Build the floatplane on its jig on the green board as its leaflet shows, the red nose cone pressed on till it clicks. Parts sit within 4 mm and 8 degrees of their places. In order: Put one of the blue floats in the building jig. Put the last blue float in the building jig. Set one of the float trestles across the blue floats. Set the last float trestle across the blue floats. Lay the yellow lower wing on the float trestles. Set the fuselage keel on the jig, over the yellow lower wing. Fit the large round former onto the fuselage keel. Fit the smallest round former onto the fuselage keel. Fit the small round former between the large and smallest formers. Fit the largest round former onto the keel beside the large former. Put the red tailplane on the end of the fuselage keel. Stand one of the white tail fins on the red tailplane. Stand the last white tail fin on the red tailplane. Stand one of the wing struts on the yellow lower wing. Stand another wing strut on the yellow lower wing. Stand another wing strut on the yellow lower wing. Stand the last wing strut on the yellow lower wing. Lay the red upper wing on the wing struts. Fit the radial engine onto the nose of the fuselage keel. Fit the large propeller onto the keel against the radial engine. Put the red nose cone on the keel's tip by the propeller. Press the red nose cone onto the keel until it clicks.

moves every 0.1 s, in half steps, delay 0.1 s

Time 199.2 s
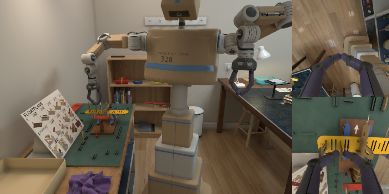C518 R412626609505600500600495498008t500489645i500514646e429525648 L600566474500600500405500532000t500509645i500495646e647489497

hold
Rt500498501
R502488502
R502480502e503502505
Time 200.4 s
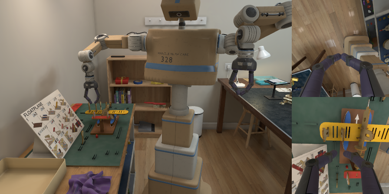C518 R410620596505600500600495498013t500485646i500514646e423526640 L600566474500600500405500532000t500509645i500495646e647490497

R489512401
R488518403499500504500
R490524405
R492528404
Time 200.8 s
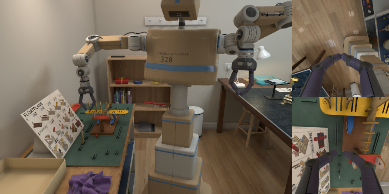C518 R407624574503600500600497498013t500485646i500514646e414526619 L600566474500600500405500533000t500509645i500495646e647490497

R499526403499500504500
R504524404e498506394
R509522402497500504500e504510391
R508520404497500504500
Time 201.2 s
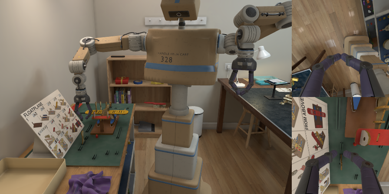C518 R406630553502600501600498498013t500485646i500514646e412529596 L600566474500600500405500532000t500509645i500495646e648489497

R508518422
R505516438
R503508468
R501502490
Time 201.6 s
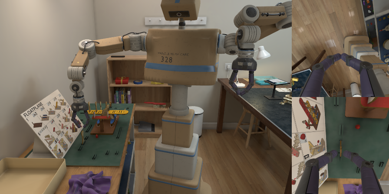C518 R408635535501600500600499498013t500485646i500514646e415532578 L600566474500600500405500532000t500509645i500495646e648490497

hold
hold
R502512502t500498500i500503501
R502528502
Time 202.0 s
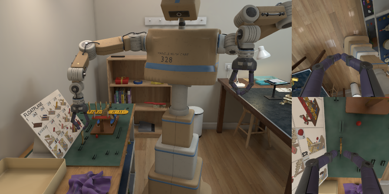C518 R408636534500600500600500498013t500485646i500514646e416533577 L600566474500600500405500532000t500509645i500495646e648490497

R503534505
R502530502500500502500i500501500
R502518502
hold
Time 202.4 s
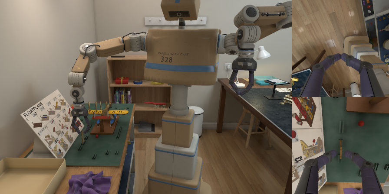C518 R408643534500600500600500498018t500483646i500517647e417537575 L600566474500600500405500532000t500509645i500495646e648490497

hold
R502496502
Rt500506500i500495500
hold
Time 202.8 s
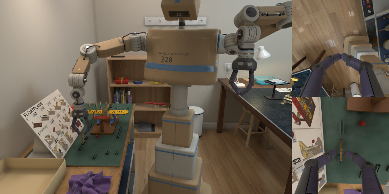C518 R408644534500600500600500498018t500483646i500517647e417537575 L600566474500600500405500532000t500509645i500495646e648490497

Rt500506500i500494500
Rt500506500i500494500
Rt500506500i500494500
Rt500505500i500494500
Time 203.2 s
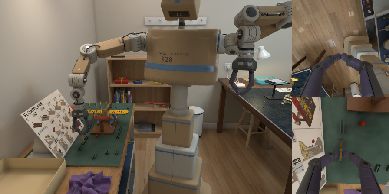C518 R408644534500600500600500498003t500491647i500510647e417537575 L600566474500600500405500532000t500509645i500495646e648490497

Rt500506497i500491496
Rt500517490i500474485
Rt500527482i500461472
Rt500529480i500459468
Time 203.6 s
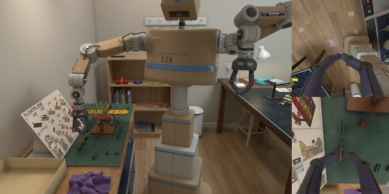C518 R408644534500600500600500498000t500494646i500508647e417537575 L600566474500600500405500532000t500509645i500495646e648490497

R502494502t500529480i500458468
R502484502t500528481
R504470501
R510460501500502500500
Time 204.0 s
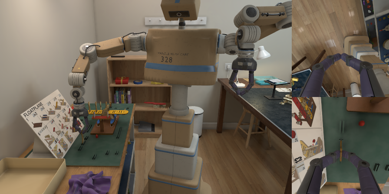C518 R408642534500600500600500498000t500494645i500508646e417537575 L600566474500600500405500532000t500509645i500495646e648490497

R518452501500504500500
R533434499500510498500
R545418497501514496500
R551410498501516496500
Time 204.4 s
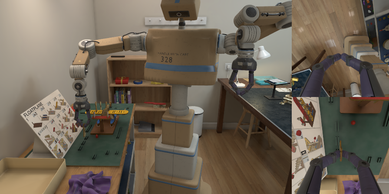C518 R413630534500600499600500492000t500494645i500508646e415531579 L600566474500600500405500532000t500509645i500495646e648490497

R551412498501516496500
R545424499501514496500e498468502
R535442499501510496500e501466496
R520466499
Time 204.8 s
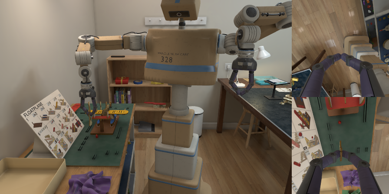C518 R422613533502600498598498482000t500494645i500508646e413524583 L600566474500600500405500532000t500509645i500495646e648490497

hold
R504498503
hold
hold
B495499502
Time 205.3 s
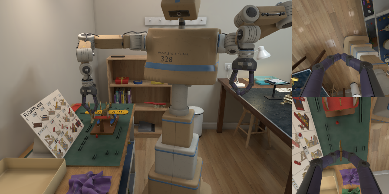C518 R424611533503600499598497481000t500494645i500508646e413521583 L600566474500600500405500532000t500509645i500495646e648489497

B486496506
B475492510
B466489513
B456487516
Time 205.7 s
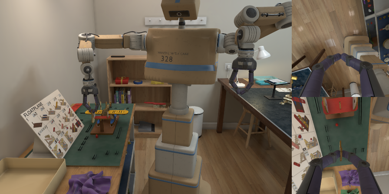C518 R425611536503600499598497483000t500494645i500508646e414521587 L602567480500600500405500531000t500509645i500495646e650489505

B449484519
B443482521
B440481523
B437480524
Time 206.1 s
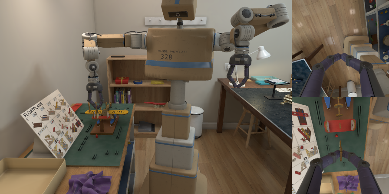C518 R428611552503600499599497488000t500494645i500508646e414521602 L608566506500600500403500526000t500509645i500495646e654489533

B435479524
B437480523
B439481523
B446483521
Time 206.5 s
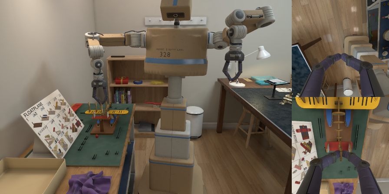C518 R430611572503600499600497495000t500494645i500508646e413521620 L614566539500600500402500519000t500509645i500495646e657489569

B451485518
B459487515
B469490512
B478493509
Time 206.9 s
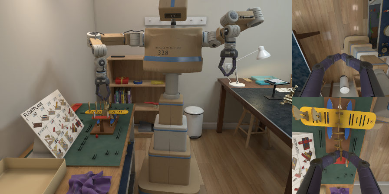C518 R432611588503600499600497501000t500494645i500508646e412521634 L616566565500600500401500513000t500509645i500495646e658489596

B488497504
hold
hold
R502496500
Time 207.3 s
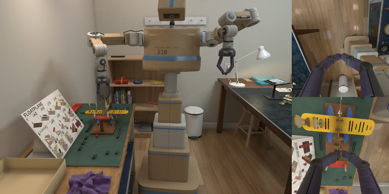C518 R432611592503600499600497502000t500494645i500508646e411521638 L617566572500600500401500512000t500509645i500495646e658489604

hold
hold
hold
hold
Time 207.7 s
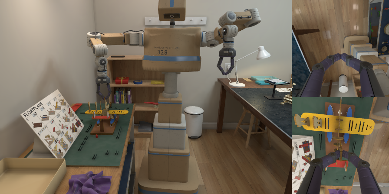C518 R432611592503600499600497502000t500494645i500508646e411521638 L617566572500600500401500512000t500509645i500495646e658489605

R505500505
R521508519
R539520538500502500500
R553532552500504500500
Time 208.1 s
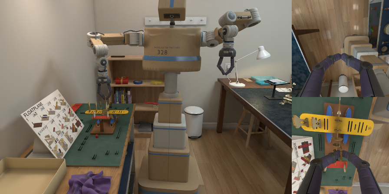C518 R434612593503600500600497502000t500494645i500508646e411522639 L617566572500600500401500512000t500509645i500495646e658489605

R560538560500506498500
R556534555500506498500
R542526543
R525514524500502498500
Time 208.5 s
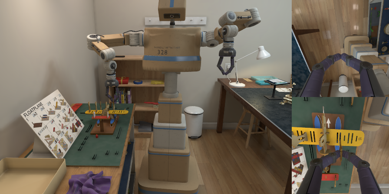C518 R445620605503600500600497499000t500494645i500508646e410526640 L617566572500600500401500512000t500509645i500495646e658489605

Rt500527482i500458467
hold
hold
R502498502
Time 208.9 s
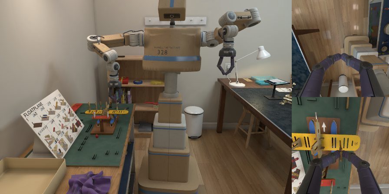C518 R448622608504600500600496498000t500494645i500508646e410528640 L617566572500600500401500512000t500509645i500495646e658489604

R502500502
R501508504
R501514506
R499512506
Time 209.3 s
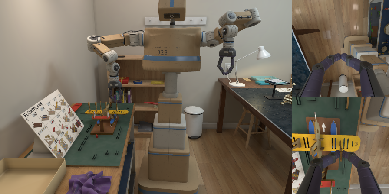C518 R448623608504600500600496498000t500494645i500508646e410528640 L617566572500600500401500512000t500509645i500495646e658489605

R500502502
hold
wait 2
R502502502
R504506503
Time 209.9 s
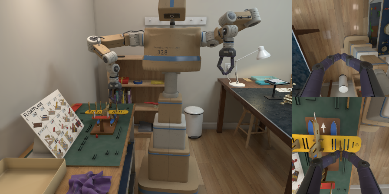C518 R448624608504600500600496498000t500494645i500508646e410529640 L617566572500600500401500512000t500509645i500495646e658489605

R502504502
hold
hold
hold
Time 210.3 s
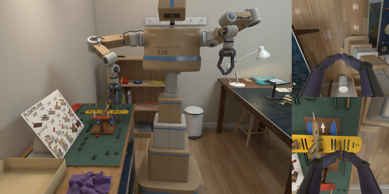C518 R448626608504600500600496498000t500494645i500508646e411530640 L617566572500600500401500512000t500509645i500495646e658489605

hold
hold
R500498502
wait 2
Rt500521488i500466477
Rt500507497i500487494
Rt500499500i500501500
Rt500497500i500503500
Rt500496500i500504500
Rt500493500i500506500
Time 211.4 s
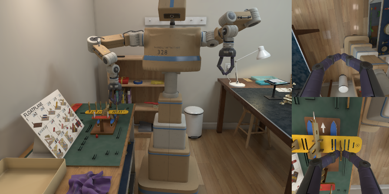C518 R448626608504600500600496498002t500492646i500510647e411530640 L617566572500600500401500512000t500509645i500495646e658489605

Rt500494500i500504500
hold
R502494502
R500478502
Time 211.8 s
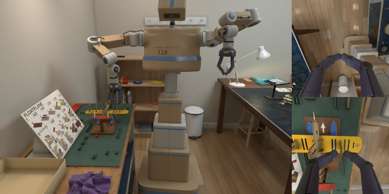C518 R448626608504600500600496498013t500485646i500515647e411530640 L617566572500600500401500512000t500509645i500495646e658489605

R497464506
R491466519
R483476534
R467488558
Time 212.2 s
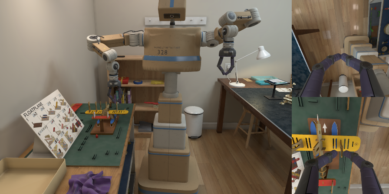C518 R447620610504600499600496498014t500485646i500515647e409527643 L617566572500600500401500512000t500509645i500495646e658489604

R450494577
R441508584500500502500
R437520583
R437530580502500502500
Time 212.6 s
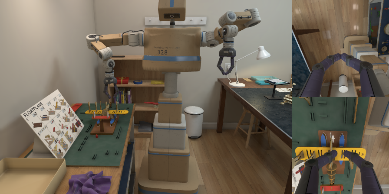C518 R437620624504600499600496498014t500485646i500515647e404526662 L617566572500600500401500512000t500509645i500495646e658489605

R440536576501500504500
R441536580
R443530580499500504500e514494579
R445528585e519494578
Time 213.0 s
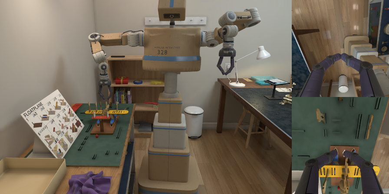C518 R423628641502600500600498498014t500485646i500515647e405525681 L617566572500600500401500512000t500509645i500495646e658489604

R447526585499500504500e520492570
R451524571e517492547
R459520555e510494530
R477510529
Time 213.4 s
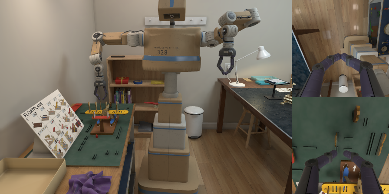C518 R411634658500600500600500498014t500485646i500515647e408524695 L617566572500600500401500512000t500509645i500495646e658489604

R494502511
hold
hold
hold
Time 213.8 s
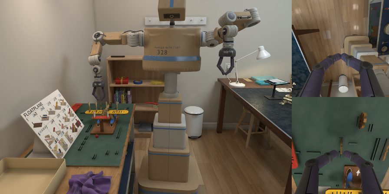C518 R407636661500600500600500498014t500485646i500515647e409524697 L617566572500600500401500512000t500509645i500495646e658489604

hold
hold
R504496501
hold
hold
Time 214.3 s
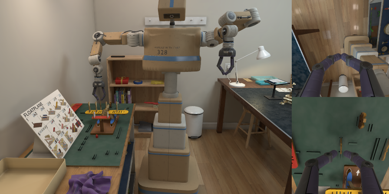C518 R408636661500600500600500498014t500485646i500515647e409524697 L617566572500600500401500512000t500509645i500495646e658489604

hold
R502514502t500498500i500502500
R502530502e485502463
R500534502e483500453
R502530502e488504458
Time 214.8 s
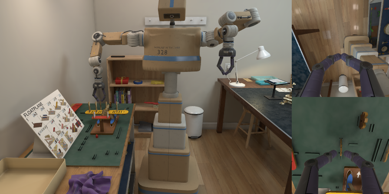C518 R408639661500600500600500498017t500483646i500516647e408524693 L617566572500600500401500512000t500509645i500495646e658489604

R504516501500498500500
R504502503
R502498502
hold
